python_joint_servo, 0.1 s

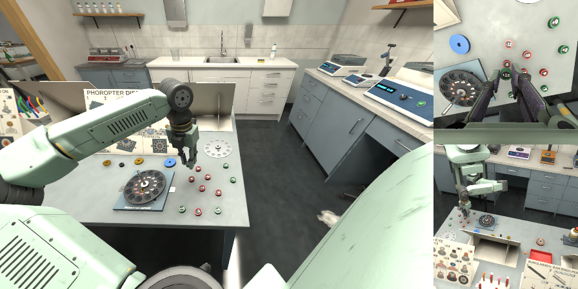R joints -38 107 71 117 66 98 -34, 585 -168 108, 0 -1 -100, -77 -63 0, 22. Torso joints 613. Base. Head -34 40. Camera 226 -48 492, 63 -43 -64, -56 -83 0
arm.servo_j([-0.657, 1.860, 1.235, 2.048, 1.160, 1.715, -0.587])
arm.gripper.move(0.022)
torso.move(0.613)
base.move(0.000, 0.000, 0.000)
head.move(-0.600, 0.700)

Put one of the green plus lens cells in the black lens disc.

arm.servo_j([-0.762, 1.837, 1.184, 2.077, 1.140, 1.762, -0.308])
arm.gripper.move(0.000)
